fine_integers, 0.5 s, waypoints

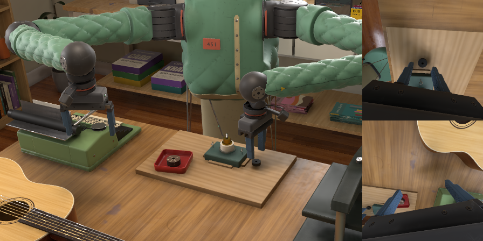R 833 -306 232, 0 0 -100, 0 -100 0, 110. L 660 130 69, 0 0 -100, 84 -54 0, 46. Camera 2103 184 949, -87 -16 -47, -15 99 -7
83315,-30551,23192,31413,2,-23,11000,66021,13021,6900,-27514,-15105,-51,4588

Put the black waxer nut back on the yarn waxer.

83310,-30561,23188,31407,1,-11,11000,66047,12949,3300,-27515,-15094,-37,4588
